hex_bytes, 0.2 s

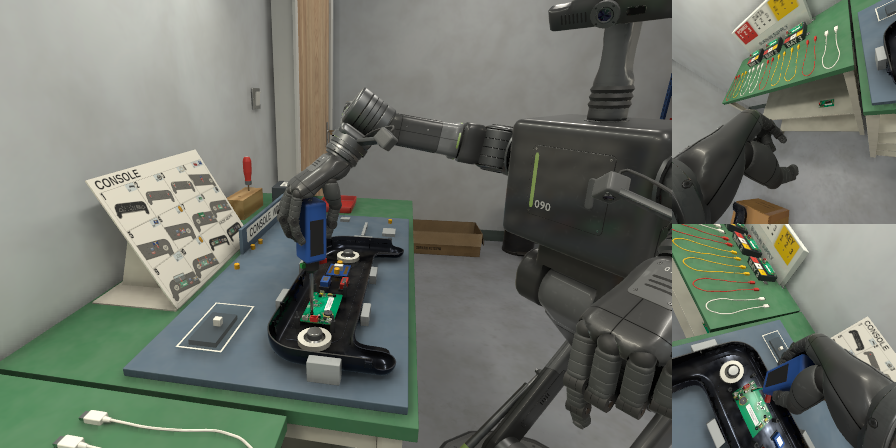R -38 235 636, -1 100 1, -93 0 -36, 36, tips 10 20 124, 22 69 125, 5 73 125, -13 75 120, -28 68 109. L 239 261 281, 0 100 0, 91 0 41, 24, tips 15 -20 125, 15 -74 126, 6 -44 74, -10 -40 66, -21 -39 59. Base. Camera 428, 0 32 95, 100 -1 0

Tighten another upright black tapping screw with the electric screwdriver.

8027FE80A800800800C91800800800800800800800800800800800800800800800800800800800800800BE9800800800800800800800800800800800800800800800800800800
